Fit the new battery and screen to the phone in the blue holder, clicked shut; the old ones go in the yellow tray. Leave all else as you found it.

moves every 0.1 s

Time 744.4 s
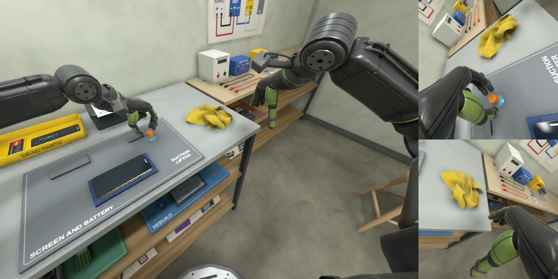C543 R541564346500600499481501598096t515488623i521606624m504606625r487607622l472604602e611548298 L447582349498600505445503417024t515473624i524434626m506433626r490460566l478461559e388534269

L491491458499500498500t500497500i500503500m500504500r499500500
L490494451t500498500i500504500m500504500e477499464
L489497449498500498500i500503501m500503501r500500501e478502462
L490501450498500498500t500497500i500504500m500503500e479507461
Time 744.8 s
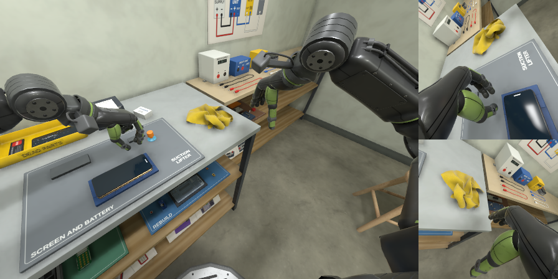C542 R541564346500600499481501598096t515488623i521606624m504606625r487607622l472604602e611548299 L444581329501600504445504417017t516470624i524437626m506437625r490460566l478461559e379534255

L490508451t501489497i499506498m500506498r500500499e481511460
L491513455t502476491i498513495m499512494r500500497l501499498
L494516470t500498500i500502500m500501500r500500499l501500500
L497515486t500497499i500502500m500502500r500499499l500500499
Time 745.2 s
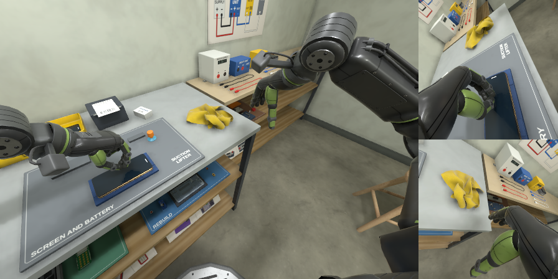C542 R541563346500600499481501598096t515488623i521606624m504606625r487607622l472604602e611548299 L441586314501600504445504417000t516458621i523444624m506444623r490460565l479461558e372540240

L500510495t499512504i501494502m501493503r500500502l500500501
Ll500500501
hold
hold
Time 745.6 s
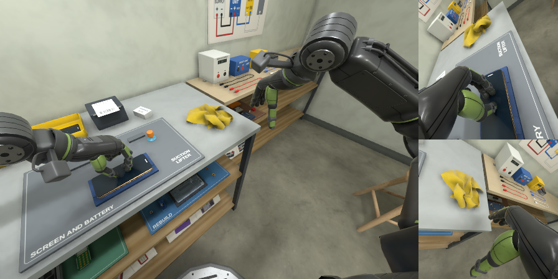C542 R541563346500600499481501598096t515488623i521606624m504606625r487607622l472604602e611548299 L441588313501600503445503417013t515467624i524439625m507439625r490460566l479461559e372541239

hold
L500502500
L500505500
L500506500
L500507499
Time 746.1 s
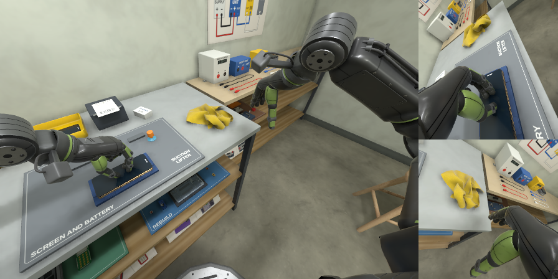C542 R541563346500600499481501598096t515488623i521606624m504606625r487607622l472604602e611548299 L441589313501600503445503417014t515468624i524439625m507438625r490460566l479461559e372541239

L500509499
L500510500
L499510500t500501501
L499510500
L499511500
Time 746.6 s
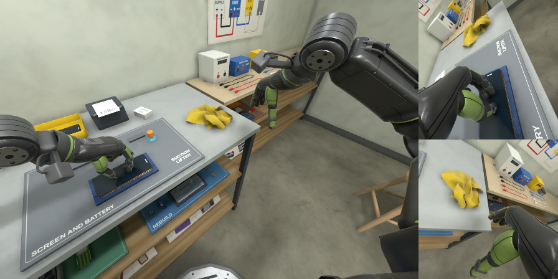C542 R541563346500600500481500598096t515488623i521606624m504606625r487607622l472604602e611548299 L441589313501600503445503417014t515468624i524439625m507438625r490460566l479461559e371541240

hold
hold
L499495499t501515501i500488500m500488500
L498478497t501529500i500477500m500477500
L496458491t501525499
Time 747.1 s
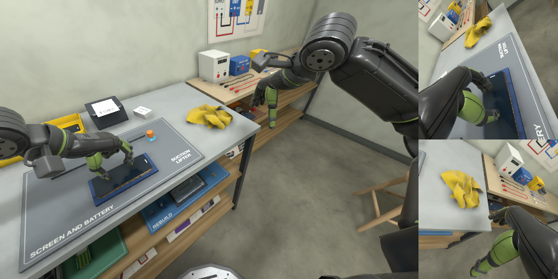C542 R541564346500600499481501598096t515488623i521606624m504606625r487607622l472604602e611548298 L440583312501600502445503417050t515487625i524422626m507422625r490460566l479461559e372540238

L494449482t500511499
L492449475t499500500
L491454473e498492479
L493463477t500498500
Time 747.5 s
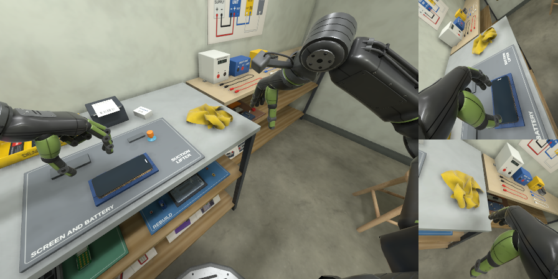C542 R541564346500600499481501598096t515488623i521606624m504606625r487607622l472604602e611548299 L437563302501600504445504417061t515492625i524416625m507416625r490460566l479461559e371537231

L495473483
L498486491
hold
L500499500
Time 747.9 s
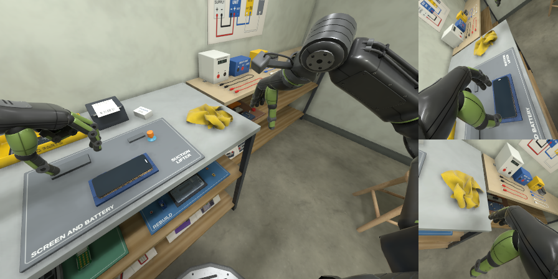C542 R541564346500600499481501598096t515488623i521606624m504606625r487607622l472604602e611548299 L436557299501600503445504417060t515491624i524416625m507416625r490460566l479461559e371536228

hold
hold
hold
hold
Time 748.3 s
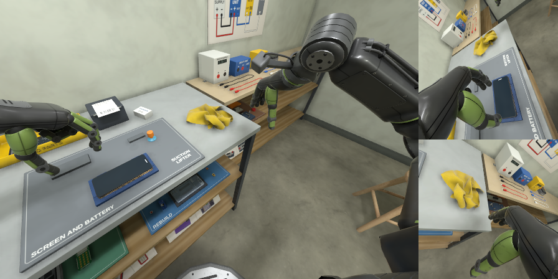C542 R541564346500600499481501598096t515488623i521606624m504606625r487607622l472604602e611548299 L436557299501600503445503417060t515491624i524416625m507416625r490460566l479461559e371536228

hold
hold
hold
hold
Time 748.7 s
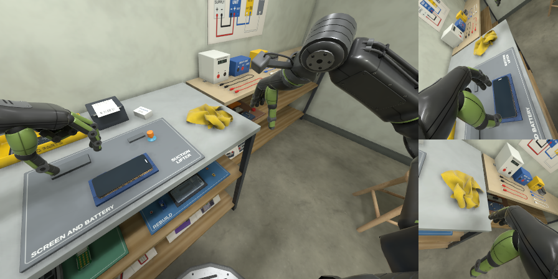C542 R541564346500600499481501598096t515488623i521606624m504606625r487607622l472604602e611548299 L436558299501600503445503417060t515491624i524416625m507416625r490460566l479461559e371536228

done
